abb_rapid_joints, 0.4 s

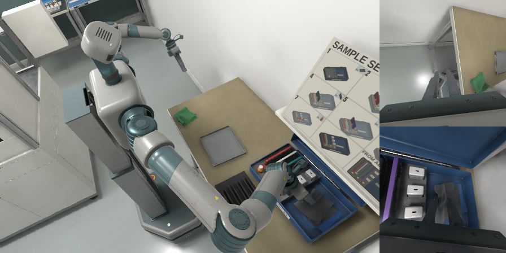R joints 76 76 -105 106 39 -56 55, 587 -597 52, 46 -32 -83, -11 -95 31, 28. L joints 62 89 -79 109 107 -58 14, 460 469 117, 14 -42 -89, 0 -90 43, 23. Torso joints 748. Base. Camera 135 -803 1078, 12 63 -77, 90 -40 -18
T_ROB_R: MoveAbsJ [76.3,76.2,-105.3,105.6,39.3,-55.7,54.6], vmax, fine, tool0;
T_ROB_R: g_MoveTo 27.6;
T_ROB_L: MoveAbsJ [61.8,88.7,-79.4,109.4,107.0,-58.0,13.8], vmax, fine, tool0;
T_ROB_L: g_MoveTo 23.2;
Set_torso [747.7];
Set_base [0.0,0.0,0.0];

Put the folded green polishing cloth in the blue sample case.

T_ROB_R: MoveAbsJ [76.2,75.7,-104.9,107.4,38.6,-57.6,56.1], vmax, fine, tool0;
